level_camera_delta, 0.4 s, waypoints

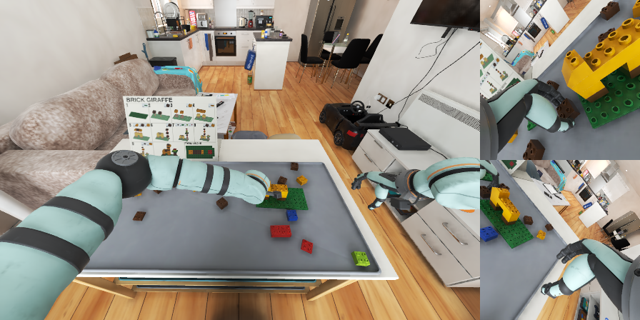R 356 395 270, -1 100 0, -10 0 99, 55, tips 13 6 105, 18 73 106, 3 74 105. L 32 525 365, -1 100 0, 15 0 -99, 35, tips 13 -16 104, 18 -63 105, 3 -66 105. Base. Head 0 31. Camera 552, 0 68 73, 100 0 0

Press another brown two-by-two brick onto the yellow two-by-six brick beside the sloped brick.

R500500500500500500499t500500500i500500500m500500500 L500504500500500500478t501485497i500510498m500506499 B500500500
